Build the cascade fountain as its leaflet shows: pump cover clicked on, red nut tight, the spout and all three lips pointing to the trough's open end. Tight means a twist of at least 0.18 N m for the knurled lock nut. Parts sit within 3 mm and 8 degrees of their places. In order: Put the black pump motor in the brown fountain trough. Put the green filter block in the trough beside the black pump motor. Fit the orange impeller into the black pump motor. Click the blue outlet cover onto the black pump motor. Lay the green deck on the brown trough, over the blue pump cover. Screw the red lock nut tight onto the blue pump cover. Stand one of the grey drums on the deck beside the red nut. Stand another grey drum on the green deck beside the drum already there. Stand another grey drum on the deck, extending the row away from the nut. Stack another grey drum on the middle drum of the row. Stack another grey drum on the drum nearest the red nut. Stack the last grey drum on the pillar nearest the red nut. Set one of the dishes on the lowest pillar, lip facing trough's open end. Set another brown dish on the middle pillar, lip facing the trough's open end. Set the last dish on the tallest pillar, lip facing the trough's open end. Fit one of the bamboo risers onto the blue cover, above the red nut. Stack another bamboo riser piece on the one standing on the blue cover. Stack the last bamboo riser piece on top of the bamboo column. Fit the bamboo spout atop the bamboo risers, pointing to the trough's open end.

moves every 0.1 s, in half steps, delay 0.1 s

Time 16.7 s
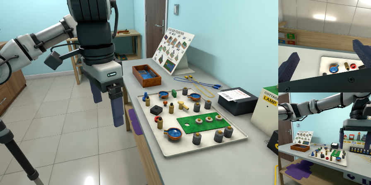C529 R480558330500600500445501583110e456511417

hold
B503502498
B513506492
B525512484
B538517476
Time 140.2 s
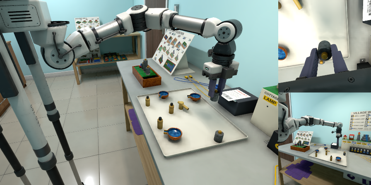C529 R569580390501600500596499527026e496513450

R439484617
R439484617
R441484616e416490575
R443482615e415494568
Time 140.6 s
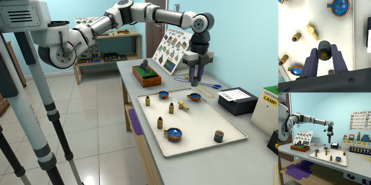C529 R557577414501600500596499527026e479509468

R441482616e414496560
R441482616e414518560
R441484616e414526556
R443484615
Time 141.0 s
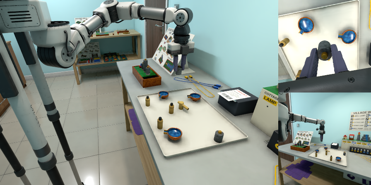C529 R545573439501600500596499527026e460512481

R443482615
R442482613
R440482614
R441482616
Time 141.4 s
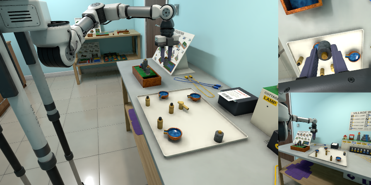C529 R535569461501600500596499527026e447511486

R443480615
R443482615e438510510
R442482613
R442486613
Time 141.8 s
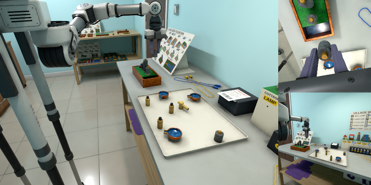C529 R521565489501600500596499527026e428513489

R444498612
R446520604
R462552577
R476576547
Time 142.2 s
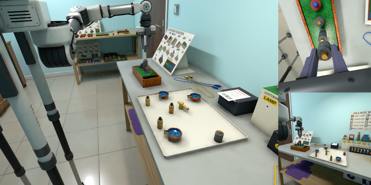C529 R510567512501600500596499527026e421516490

R490574520
R496556506500500500500
R500528500
hold
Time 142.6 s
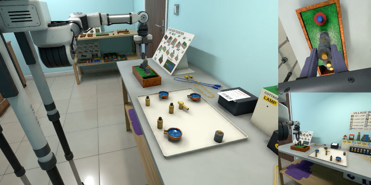C529 R508580516500600500596500527026e420522492

R500500500
hold
hold
R500502500
R500504500
